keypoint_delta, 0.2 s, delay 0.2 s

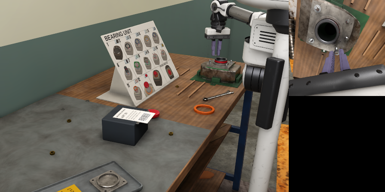R 351 396 1536, 1 100 0, -100 1 -8, 14. Base. Camera 1360, 0 38 93, 100 0 0

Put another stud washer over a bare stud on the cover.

R500511500496501500505501500 B500500500
